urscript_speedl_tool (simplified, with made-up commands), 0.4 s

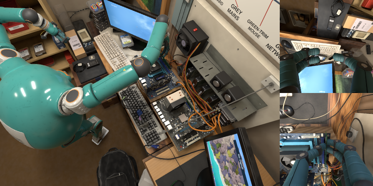R 160 785 636, 13 98 -14, 85 -4 52, 0, tips 0 -8 145, 12 8 146, -12 6 146. L -485 764 757, 36 90 26, -58 0 81, 30, tips 0 24 130, 12 -23 131, -12 -23 131. Base. Camera 1776, 2 91 42, 100 -2 0

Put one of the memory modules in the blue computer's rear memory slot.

right: speedl(in_tool([0.001, 0.005, 0.009, 0.01, 0.00, 0.04]), a=5)
right: rq_move(255)
right: set_thumb([0.000, 0.000, 0.000])
right: set_index([0.000, 0.000, 0.000])
right: set_middle([0.000, 0.000, 0.000])
left: speedl(in_tool([0.000, 0.000, 0.000, 0.00, 0.00, 0.00]), a=5)
left: rq_move(194)
left: set_thumb([0.000, 0.000, 0.000])
left: set_index([0.000, 0.000, 0.000])
left: set_middle([0.000, 0.000, 0.000])
set_base([0.000, 0.000, 0.000])
